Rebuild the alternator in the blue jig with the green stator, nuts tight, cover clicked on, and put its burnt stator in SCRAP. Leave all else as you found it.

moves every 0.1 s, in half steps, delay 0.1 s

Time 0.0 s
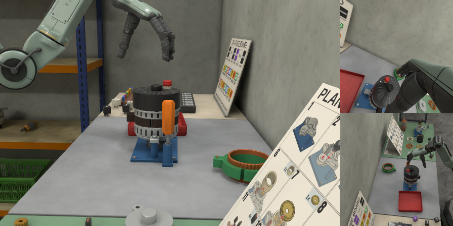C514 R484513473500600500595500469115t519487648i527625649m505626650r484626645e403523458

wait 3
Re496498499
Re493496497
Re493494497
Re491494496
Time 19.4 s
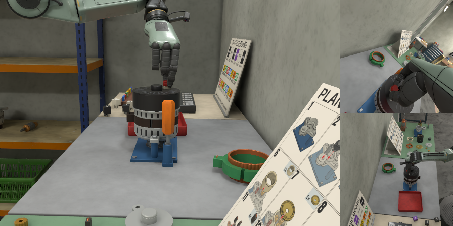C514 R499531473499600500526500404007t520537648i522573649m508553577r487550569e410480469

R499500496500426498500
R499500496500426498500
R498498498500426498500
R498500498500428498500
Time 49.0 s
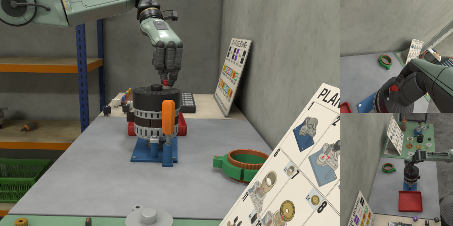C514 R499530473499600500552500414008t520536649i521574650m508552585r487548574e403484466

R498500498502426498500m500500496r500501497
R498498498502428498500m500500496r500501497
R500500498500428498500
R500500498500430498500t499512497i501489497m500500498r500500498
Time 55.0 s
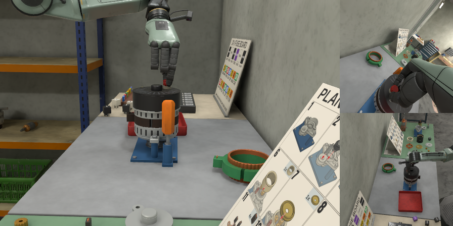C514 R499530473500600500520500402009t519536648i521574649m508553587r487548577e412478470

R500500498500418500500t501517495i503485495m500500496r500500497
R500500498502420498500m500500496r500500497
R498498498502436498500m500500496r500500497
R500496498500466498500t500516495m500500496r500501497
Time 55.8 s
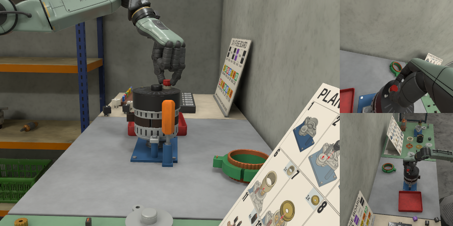C514 R499530473500600500578500437008t520536648i522573649m508553577r487549569e393490460

hold
Rr499502499
hold
R500492498500494500500
R498494498500480500500
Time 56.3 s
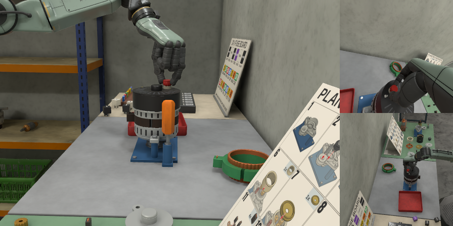C514 R499530473500600500578500438009t520536648i522573649m508554576r486552568e393490460

R498496498500472500500
R498496498500468500500
R498496498502460500500
R498496498502448500500
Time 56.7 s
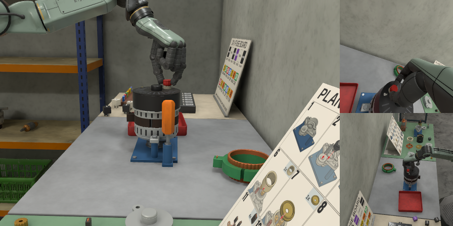C514 R499530473500600499590500456008t520536648i522574649m508554576r486552568e390491458

R498496498500438498500
R498496498500434498500
R498494498502448500500
R498492498502474500500
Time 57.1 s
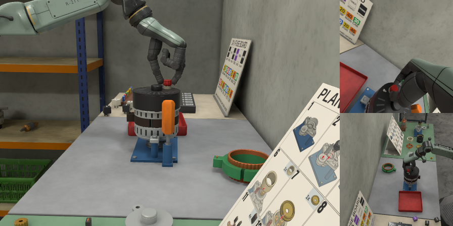C514 R499530473500600499600500499008t520537648i522574649m508554576r486552568e387493453

hold
R498492498
hold
hold
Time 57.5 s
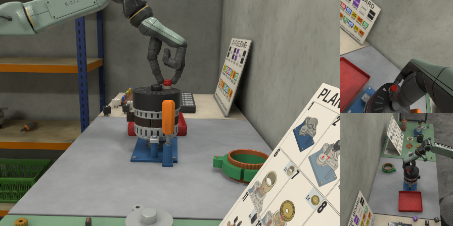C514 R499530473500600500600500506008t520537648i522574650m508554576r486552568e387493452

R498498500
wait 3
R498500500
hold
R498498500
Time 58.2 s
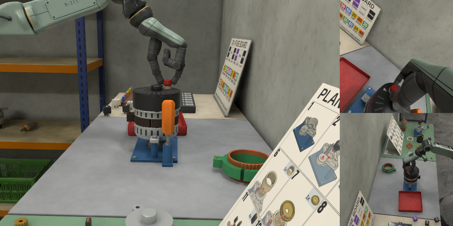C514 R499530473500600500600500506008t519537648i522574649m508554576r486552568e387493452

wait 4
R500500500
hold
Rt499510498i501489497
Rt500502499i500497499
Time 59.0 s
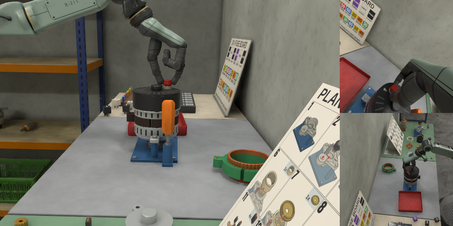C514 R499530473500600500600500506008t519537648i522574649m508554576r486552568e387493452

Rt501500500i500501500
Rt501500500
Rt500499500i500501500
hold
Rt500498500i500501500
Rt500499500i500501500
R500498500500508500500
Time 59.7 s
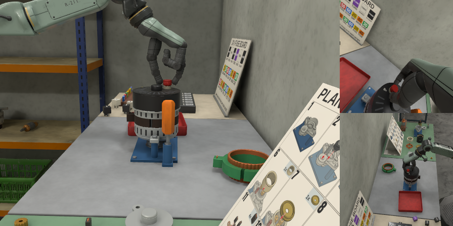C514 R499530473500600500600500506013t519534648i522577650m508554576r486552568e387493452

R498494498500532500500i500502500m500499504r500498503
R498492498500554500500t500499500i499502500m500499507r501497507
R500494500500564500500i499502500m500500507r501497508
R502498502498568500500m500501505r500499507
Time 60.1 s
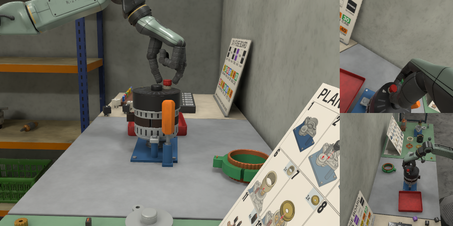C514 R499529473500600501597500477014t519533648i521579650m508553581r487549573e387493454

R502500502498572500500i499501500m500501504r500500505
R500500502500572500500r500500503
R500498500500572502500m500500503
R500498500498574502500r500500501
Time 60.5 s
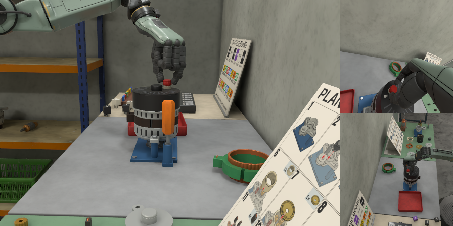C514 R499529473500600501572500431015t519533648i520580650m508554586r487549579e393490460

R500500500498574502500t500499500m500500502
R500500502500572502500t500500501i500499500m500499503
R502498502500572502500t500503500i500496500
R500500500500568502500t500504500
